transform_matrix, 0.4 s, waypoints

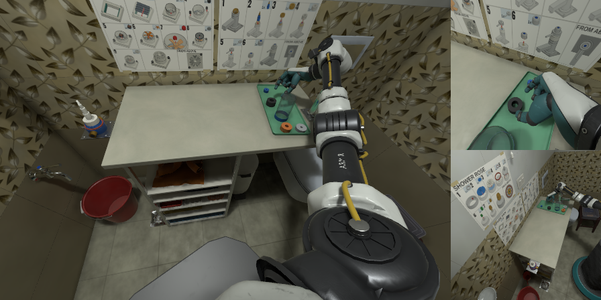R 526 -649 74, 16 47 -87, 95 -31 0, 31, tips 15 15 124, 15 78 125, 6 44 74, -10 40 66, -21 39 60. Base. Head -34 45. Camera 124 -52 474, 48 -39 -78, -55 -83 7
matrix: 0.272 0.950 0.156 0.526 0.823 -0.313 0.474 -0.649 0.499 -0.001 -0.867 0.074; gripper: 0.031; thumb: 0.015 0.015 0.124; index: 0.015 0.078 0.125; middle: 0.006 0.044 0.074; ring: -0.010 0.040 0.066; little: -0.021 0.039 0.060
base: 0.000 0.000 0.000
head: -0.594 0.787

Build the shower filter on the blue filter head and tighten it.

matrix: 0.262 0.954 0.148 0.528 0.826 -0.301 0.477 -0.645 0.499 -0.003 -0.866 0.064; thumb: 0.015 0.014 0.124; index: 0.015 0.079 0.125; middle: 0.006 0.043 0.075; little: -0.021 0.040 0.059
